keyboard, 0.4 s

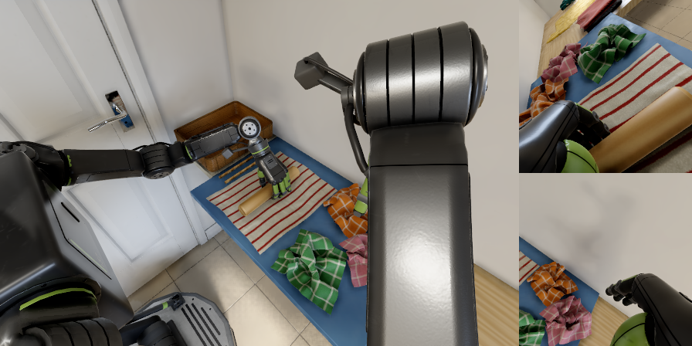R 166 283 242, 0 100 0, 74 0 67, 96, tips 15 -12 123, 21 106 124, 4 106 125, -13 107 122, -28 104 102. L 7 648 538, 0 100 0, -66 0 75, 37, tips 15 -16 125, 21 -68 125, 4 -68 125, -12 -68 122, -28 -90 109. Base. Camera 669, -3 72 69, 100 4 0

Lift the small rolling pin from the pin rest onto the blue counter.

L> z28 thumb 0 11 0 index 0 -17 0 middle 0 -17 0 ring 0 -17 0 little 0 -6 -3
